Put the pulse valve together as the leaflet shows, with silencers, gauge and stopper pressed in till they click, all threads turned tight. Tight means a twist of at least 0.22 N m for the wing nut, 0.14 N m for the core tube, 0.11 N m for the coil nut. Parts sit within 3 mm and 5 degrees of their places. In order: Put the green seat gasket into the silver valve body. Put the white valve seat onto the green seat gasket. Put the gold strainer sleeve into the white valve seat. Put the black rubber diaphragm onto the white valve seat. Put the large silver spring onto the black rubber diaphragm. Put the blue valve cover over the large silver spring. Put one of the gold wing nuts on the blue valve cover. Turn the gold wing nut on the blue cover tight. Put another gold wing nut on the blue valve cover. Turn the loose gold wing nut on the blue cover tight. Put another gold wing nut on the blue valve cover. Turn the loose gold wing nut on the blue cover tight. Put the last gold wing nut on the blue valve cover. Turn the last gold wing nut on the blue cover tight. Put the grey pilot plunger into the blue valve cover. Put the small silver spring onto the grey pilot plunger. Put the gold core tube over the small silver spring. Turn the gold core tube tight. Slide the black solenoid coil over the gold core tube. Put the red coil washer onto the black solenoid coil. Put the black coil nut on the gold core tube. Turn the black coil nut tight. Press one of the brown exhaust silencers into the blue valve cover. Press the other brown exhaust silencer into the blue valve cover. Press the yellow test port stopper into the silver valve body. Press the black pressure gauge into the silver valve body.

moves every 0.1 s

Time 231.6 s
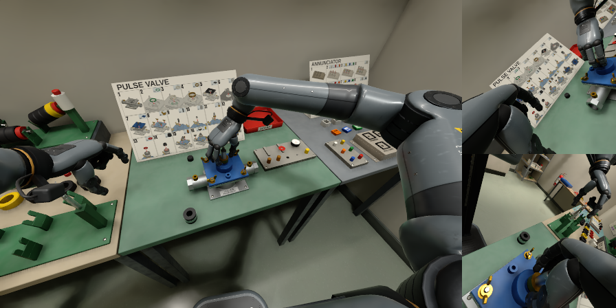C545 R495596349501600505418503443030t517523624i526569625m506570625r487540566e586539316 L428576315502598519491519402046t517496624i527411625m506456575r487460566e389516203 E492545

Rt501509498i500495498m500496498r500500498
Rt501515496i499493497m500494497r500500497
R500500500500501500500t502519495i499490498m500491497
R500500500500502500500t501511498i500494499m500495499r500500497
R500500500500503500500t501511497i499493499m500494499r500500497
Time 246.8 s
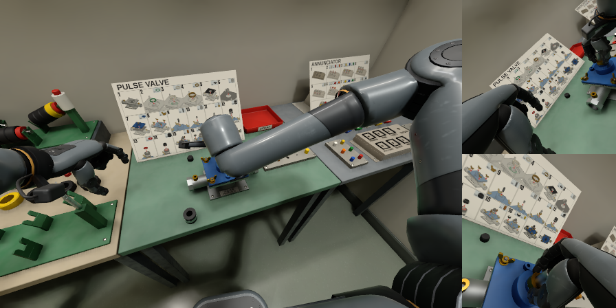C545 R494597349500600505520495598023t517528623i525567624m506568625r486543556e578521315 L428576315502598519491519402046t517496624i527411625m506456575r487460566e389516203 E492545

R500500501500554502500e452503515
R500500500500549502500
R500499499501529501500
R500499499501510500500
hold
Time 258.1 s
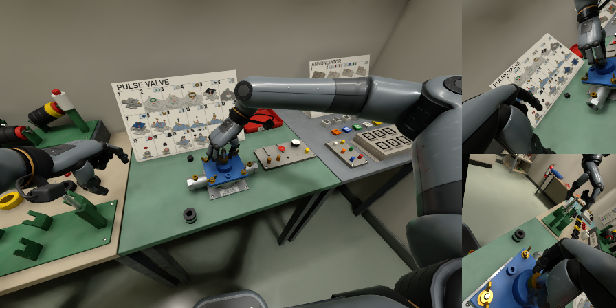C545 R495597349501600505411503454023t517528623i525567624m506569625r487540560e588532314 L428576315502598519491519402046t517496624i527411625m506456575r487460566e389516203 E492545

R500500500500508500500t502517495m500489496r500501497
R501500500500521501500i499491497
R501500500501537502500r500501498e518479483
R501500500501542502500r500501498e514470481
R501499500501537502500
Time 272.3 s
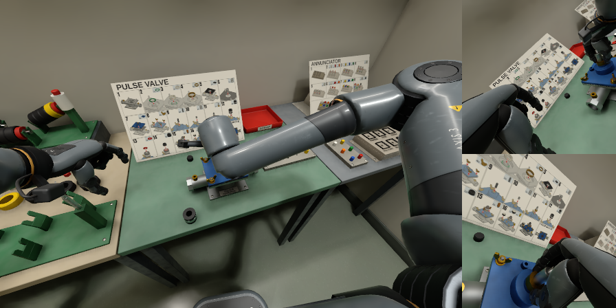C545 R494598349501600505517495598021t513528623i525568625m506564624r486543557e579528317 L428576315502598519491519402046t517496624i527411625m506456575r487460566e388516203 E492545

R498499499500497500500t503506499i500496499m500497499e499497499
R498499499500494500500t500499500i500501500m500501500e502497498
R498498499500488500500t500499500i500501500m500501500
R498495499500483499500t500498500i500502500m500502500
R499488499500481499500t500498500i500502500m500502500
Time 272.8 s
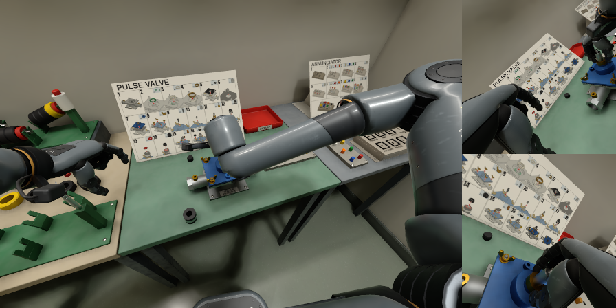C545 R494597349501600505501495600026t513526623i526570625m506567624r486543557e582527315 L428577315502598519491519402046t517496624i527411625m506456575r487460566e388516203 E492545

R499482498500481499500t501494500i500505500m500506500r500499501
R499480498500488500500t502492501i501507500m500509500r500499505
R500481499500495500500t503493501i500505500m500508500e504489493
R500481499t503496500r500499505e502488494
R500480499r500499505e501490495
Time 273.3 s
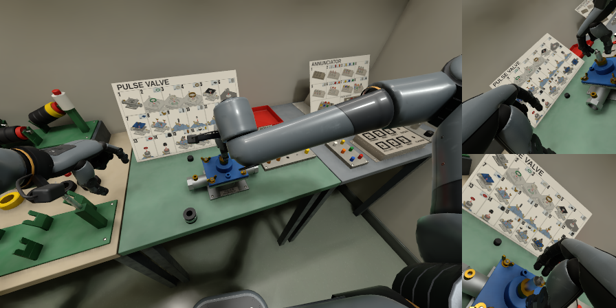C545 R494587348501600505482495598042t515518624i526577625m506576624r487542562e588522311 L428576315502598519491519402046t517496624i527411625m506456575r487460566e388516203 E492545

R500480499e502491495
R501482499t501500500r500499504e500492496
R500488500e500495498
Re500497499
hold
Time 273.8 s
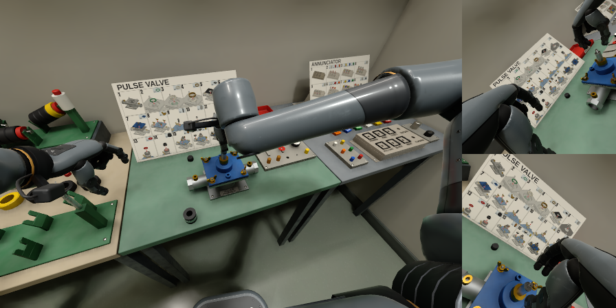C545 R494580348501600505482495598043t517517623i526577625m506577624r487540567e588519309 L428576315502598519491519402046t517496624i527411625m506456575r487460566e388516203 E492545

R500501500
hold
hold
hold
R501500499
hold
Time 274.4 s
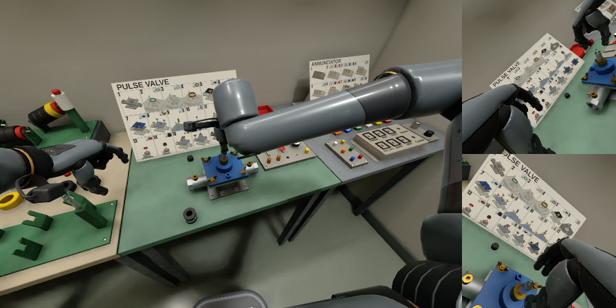C545 R494580348501600505482495598043t517517623i526577625m506577624r487540567e589519309 L428576315502598519491519402046t517496624i527411625m506456575r487460566e389516203 E492545

hold
hold
R491505498500493500500t500494500i501505499m500506500
R482511495500485500500
R479514492499482500500i500505500
R480514490499482500500
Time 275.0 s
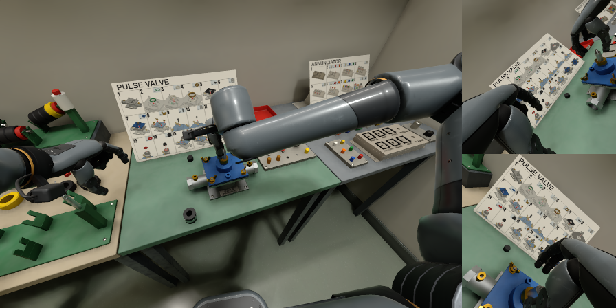C545 R488584346500600505465496594053t517512623i527581624m506582624r487540567e587521311 L428576315502598519491519402046t517496624i527411625m506456575r487460566e389516203 E492545

R482513488500482500500
R483513486500481500500
R483514485499481500500
R484514484499482500500e495504504
R485514483499482500500
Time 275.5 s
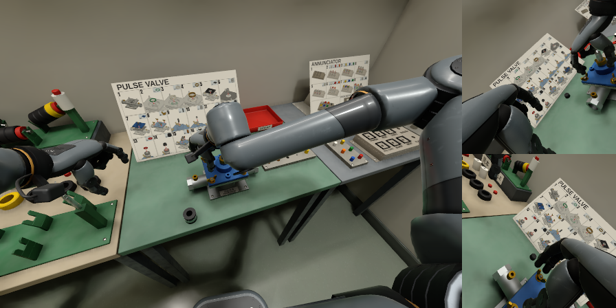C545 R479591338500600504435497576054t517511623i527582625m506582624r487540567e585525314 L428576315502598519491519402046t517496624i527411625m506456575r487460566e388516203 E492545

R486514482499482500500
R487514481499481500500
R487514480500481500500
R488514479500482500500
R490515478499482500500
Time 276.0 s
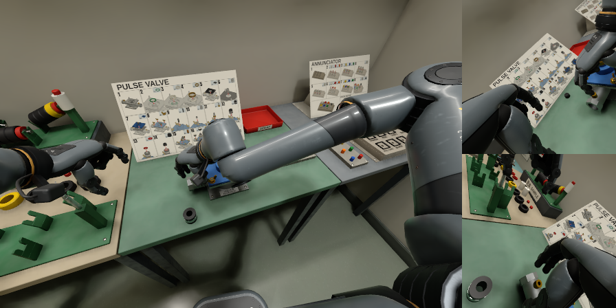C545 R472599328499600503413498550054t517511623i527582625m506582624r487540567e582529316 L428576315502598519491519402046t517496624i527411625m506456575r487460566e388516203 E492545

R491516477499482499500
R492516476499482499500e492501504
R494517476499482500500e492500503
R497518477499481500500e493503503
R498520480499482500500e493505504
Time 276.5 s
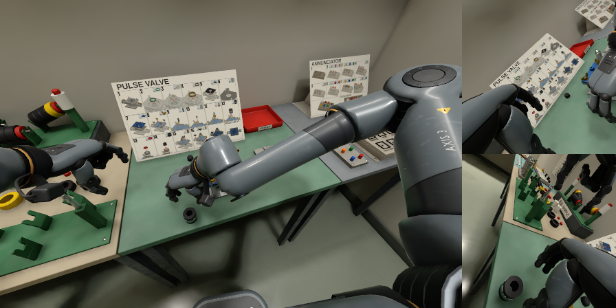C545 R468608315500600501401500517054t517511623i527582625m506582624r487540567e578530318 L428576315502598519491519402046t517496624i527411625m506456575r487460566e389516203 E492545

R498520485499485500500
R499513492500491500500
hold
hold
hold
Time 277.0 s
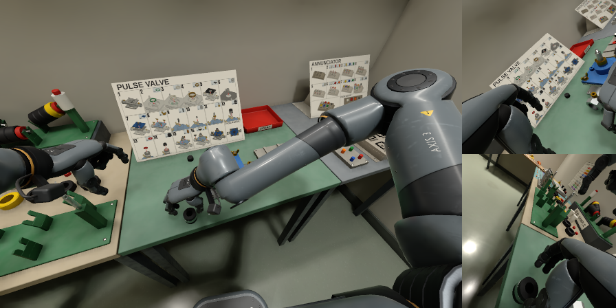C545 R468613311500600501400500503054t517511623i527582625m506582624r487540567e575532319 L428576315502598519491519402046t517496624i527411625m506456575r487460566e389516203 E492545

hold
R500506500
R501512500499499499500
R501515500
R501515499500500500500
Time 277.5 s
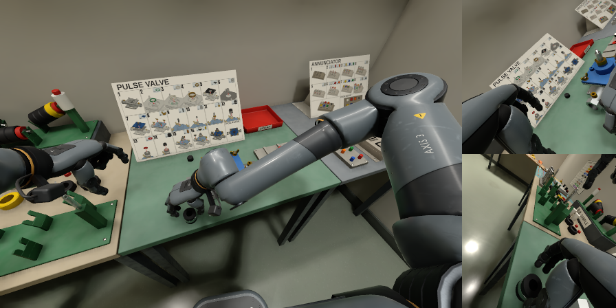C545 R468618311501600500400501502054t517511623i527582625m506582624r487540567e574534320 L428576315502598519491519402046t517496624i527411625m506456575r487460566e389516203 E492545

R500513499
R500510500
R500505500
hold
R500500500
hold
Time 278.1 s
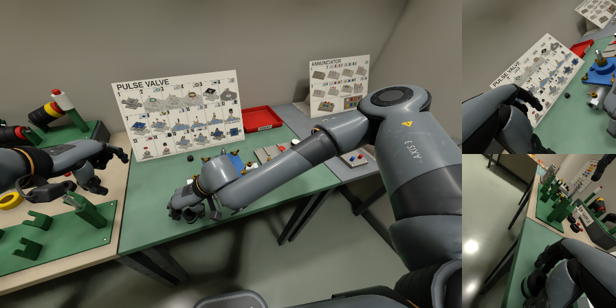C545 R468622311500600500400500502054t517511623i527582625m506582624r487540567e575539321 L428576315502598519491519402046t517496624i527411625m506456575r487460566e389516203 E492545

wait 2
Rt500507500i499495500m500495500
Rt500512500i499489500m500489500
Rt500512500i499488500m500488500
Rt500502500i500499500m500499500
Rt500505499i500499499m500499499r500500498
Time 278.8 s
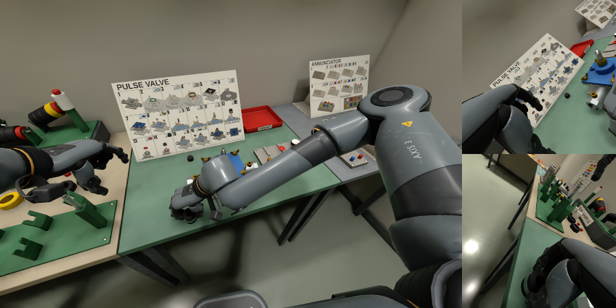C545 R468622311500600500400500502035t517521623i526573625m506573625r487540567e574539321 L428576315502598519491519402046t517496624i527411625m506456575r487460566e389516203 E492545

Rt501511498i500497499m500497499r500500497
Rt501516497i499492498m500492498r500500497
Rt501513497r500500497
Rt501513497i499492499m500492498r500500497
Rr500500497
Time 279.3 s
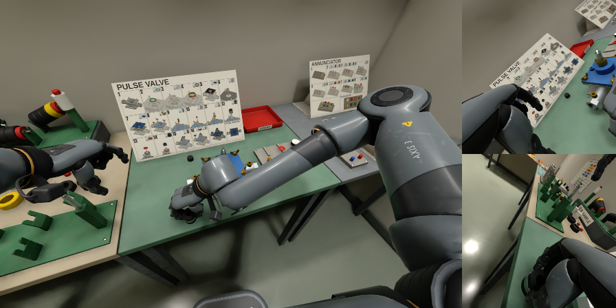C545 R468622311500600500400500502032t517524623i526572624m506573624r487540563e575539320 L428576315502598519491519402046t517496624i527411625m506456575r487460566e389516203 E492545

Rr500500497
Rr500500497
hold
R500498500r500501498
R500496500
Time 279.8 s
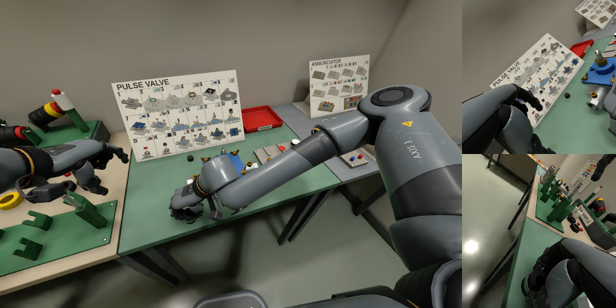C545 R468622311500600500400500502032t517524623i526572625m506573624r487541559e575539320 L428576315502598519491519402046t517496624i527411625m506456575r487460566e389516203 E492545

R502490502500501500500
R505481506500503500500r500501499
R507471511500506500500
R510463514500508500500
R512458517500509500500e516466485
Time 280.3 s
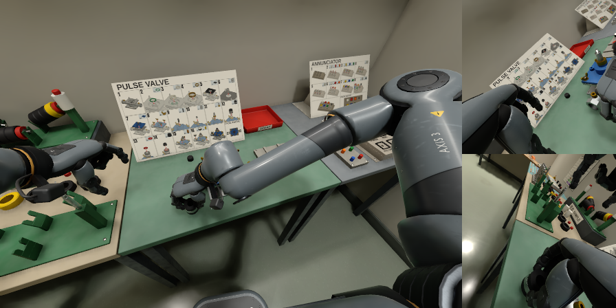C545 R471610315500600500401500510032t517524623i526572625m506573624r487542557e579530317 L428576315502598519491519402046t517496624i527411625m506456575r487460566e389516203 E492545

R513456520500510500500e516466483
R514457522500510500500e516471482
R516458523500510500500e517476481
R518460525500510500500e517481481
R520463528500510499500e516485482
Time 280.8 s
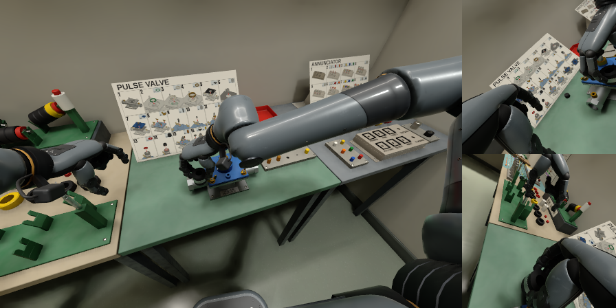C545 R479588327500600500404500528032t517524623i526572625m506573624r487542557e589516308 L428577315502598519491519402046t517496624i527411625m506456575r487460566e389516203 E492545

R521465530500510499500e514489484
R521467531500510500500e513491485
R522473532500510500500
R523481533500510500500
R520494529501509500500
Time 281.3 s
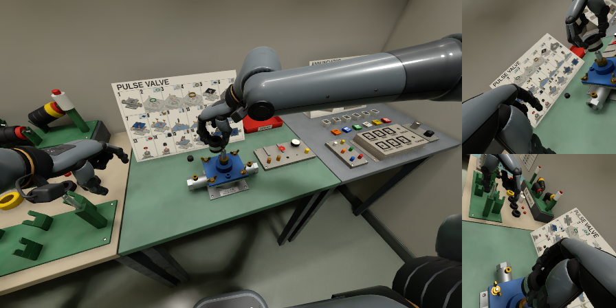C545 R491572344500600500411500546032t517524623i526572625m506573624r487542557e596512300 L428576315502598519491519402046t517496624i527411625m506456575r487460566e389516203 E492545

R513510519501506499500
R507515509500504499500
R502508503
hold
hold
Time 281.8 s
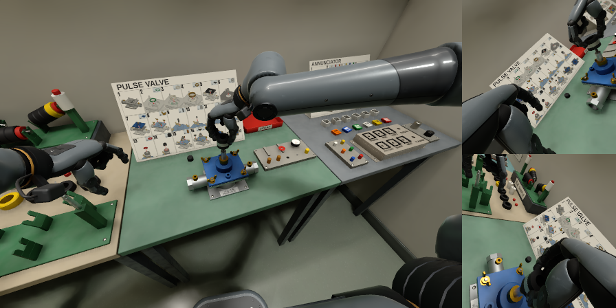C545 R494576349500600500414500552032t517524623i526572625m506573624r487542557e597514301 L428576315502598519491519402046t517496624i527411625m506456575r487460566e389516203 E492545

hold
hold
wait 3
R500500500
R500503499500500501500
R500504498
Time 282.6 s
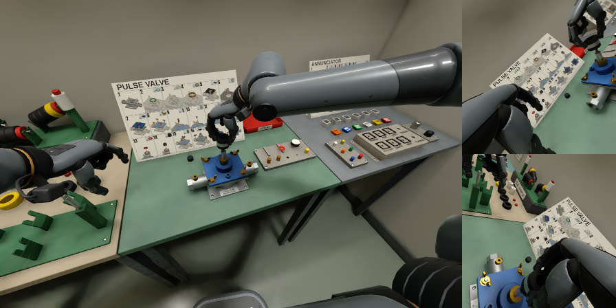C545 R494577349500600500414500551032t517524623i526572625m506573624r487542557e597514301 L428576315502598519491519402046t517496624i527411625m506456575r487460566e389516203 E492545

R501504498
R500503499
R500503499
R500502500
R500502500
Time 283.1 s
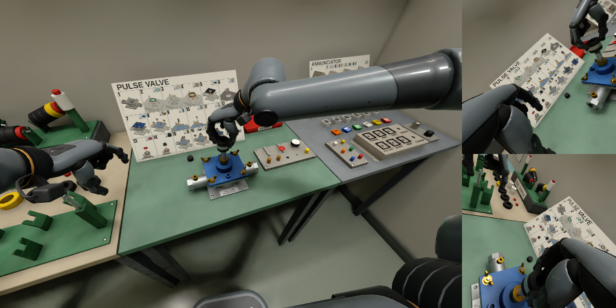C545 R494579349500600500414500552032t517524623i526572625m506573624r487542557e597515301 L428576315502598519491519402046t517496624i527411625m506456575r487460566e389516203 E492545

R500502500
R500503499
R500504499
R500505500
R500505500t500513497r500501499
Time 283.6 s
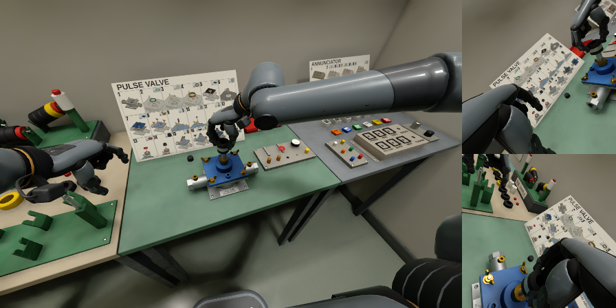C545 R494581349500600500414499551032t517524623i526572625m506573624r487542557e597516302 L428576315502598519491519402046t517496624i527411625m506456575r487460566e389516203 E492545

R500505500
R500505500
R501505500
R500505500
R500505500e498498500
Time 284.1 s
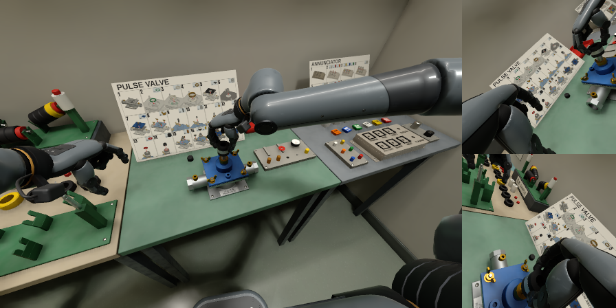C545 R494584349500600500414500552032t516524623i526572625m506573624r486543556e597517302 L428576315502598519491519402046t517496624i527411625m506456575r487460566e389516203 E492545

R500505500
R500504500
R500505500
R500505500
R500505500
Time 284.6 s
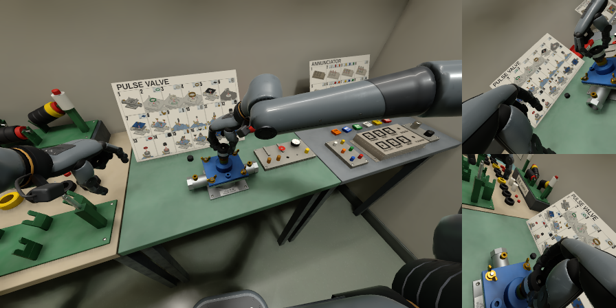C545 R494586349500600500414499552032t516524623i526572625m506573624r486543556e596517303 L428576315502598519491519402046t517496624i527411625m506456575r487460566e389516203 E492545

R500505500
R500505500
R500505500
R500504500
R501503500
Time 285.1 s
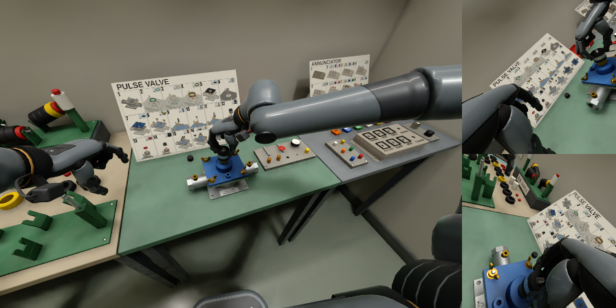C545 R494589349499600500414499552032t516524623i526572625m506573624r486543556e596518303 L428576315502598519491519402046t517496624i527411625m506456575r487460566e389516203 E492545

R501502500
R500501500
hold
hold
R500499500t502512498i500494499
Rt501505499i500497499m500497499
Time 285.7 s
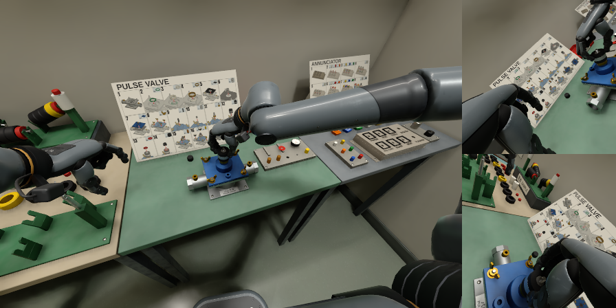C545 R494590349499600500414499552032t516524623i526572625m506573624r486543556e596518303 L428576315502598519491519402046t517496624i527411625m506456575r487460566e389516203 E492545

R500498500t500499500i500501500m500501500
R500496500
R500492500t500499500i500502500m500502500
R500488500t500498500i500502500m500502500
R500484500t500496500i500504500m500504500
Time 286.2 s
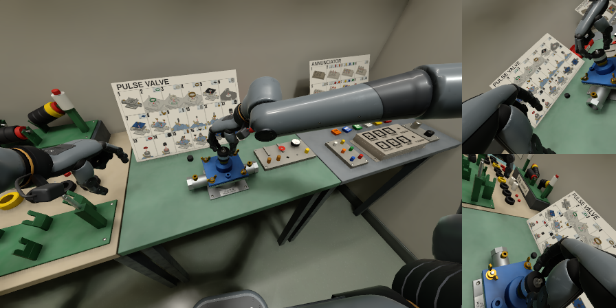C545 R494587349499600500414499552037t516521623i526574625m506575624r486543556e596517303 L428576315502598519491519402046t517496624i527411625m506456575r487460566e389516203 E492545

R500483500t500493500i501506500m500505500r500498504
R500490499r500497506
R500497499i500503500r500498508
hold
Rr500500504
